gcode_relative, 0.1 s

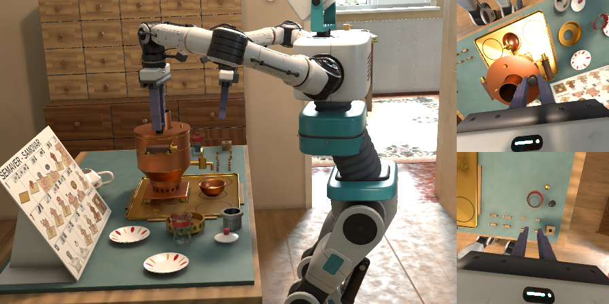R 459 -206 166, 14 4 -99, 26 -97 0, 24. L 496 299 254, 1 0 -100, -6 100 0, 25. Base. Camera -182 1933 675, 27 -92 -28, -96 -27 -4

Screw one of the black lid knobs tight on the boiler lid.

T2 G91 G1 X0.0 Y0.0 Z0.0 A0.0 B0.0 C-10.0 S17.0
